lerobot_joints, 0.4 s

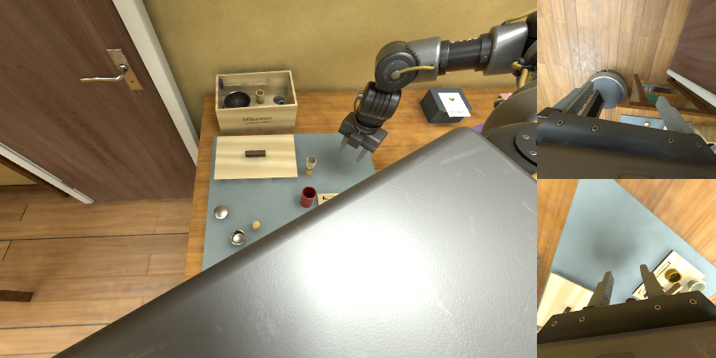R joints 72 73 -101 118 -67 -17 22, 345 -458 120, 0 0 -100, -94 -33 0, 47. L joints 125 55 -128 128 -72 10 -144, 411 370 318, 0 0 -100, 84 -54 0, 110. Torso joints 862. Base. Head -30 62. Camera 106 -33 739, 41 -23 -88, -50 -87 0
{"right_j1.pos": 71.7, "right_j2.pos": 73.4, "right_j3.pos": -100.8, "right_j4.pos": 117.7, "right_j5.pos": -66.6, "right_j6.pos": -17.5, "right_j7.pos": 22.0, "right_grip.pos": 43, "left_j1.pos": 124.8, "left_j2.pos": 54.6, "left_j3.pos": -127.8, "left_j4.pos": 127.9, "left_j5.pos": -71.7, "left_j6.pos": 10.3, "left_j7.pos": -144.3, "left_grip.pos": 100, "t1.pos": 862.5, "forward.pos": 0.0, "left.pos": 0.0, "turn_left.pos": 0.0, "pan.pos": -29.9, "tilt.pos": 62.0}

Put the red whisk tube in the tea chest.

{"right_j1.pos": 71.8, "right_j2.pos": 61.3, "right_j3.pos": -103.3, "right_j4.pos": 129.3, "right_j5.pos": -71.9, "right_j6.pos": -24.9, "right_j7.pos": 63.4, "right_grip.pos": 50, "left_j1.pos": 124.9, "left_j2.pos": 54.6, "left_j3.pos": -127.8, "left_j4.pos": 127.9, "left_j5.pos": -71.7, "left_j6.pos": 10.4, "left_j7.pos": -144.4, "left_grip.pos": 100, "t1.pos": 861.9, "forward.pos": 0.0, "left.pos": 0.0, "turn_left.pos": 0.0, "pan.pos": -29.9, "tilt.pos": 62.0}
